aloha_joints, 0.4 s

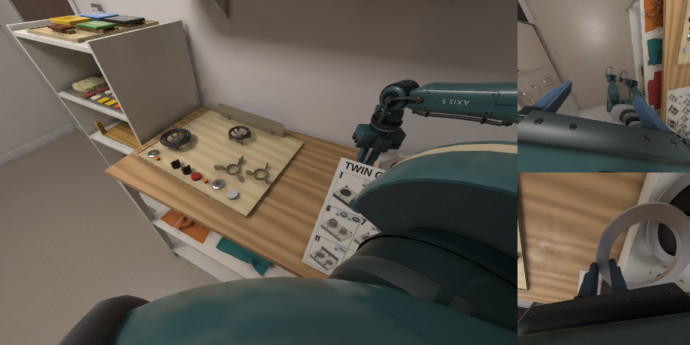R joints 55 106 -74 103 -84 71 35, 284 -559 150, 0 2 -100, -61 -79 -1, 20. L joints -4 133 35 104 139 -101 34, 328 296 493, 0 0 -100, 0 -100 0, 110. Torso joints 495. Base. Head -34 46. Camera 96 -46 564, 58 -39 -72, -56 -83 0
[-0.066, 2.316, 0.613, 1.809, 2.433, -1.770, 0.600, 1.00, 0.968, 1.846, -1.284, 1.801, -1.466, 1.245, 0.615, 0.19, 0.495, 0.000, 0.000, 0.000, -0.599, 0.797]

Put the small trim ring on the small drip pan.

[-0.065, 2.316, 0.613, 1.810, 2.433, -1.770, 0.600, 1.00, 0.991, 2.035, -1.446, 1.716, -1.359, 1.150, 0.273, 0.10, 0.495, 0.000, 0.000, 0.000, -0.598, 0.797]
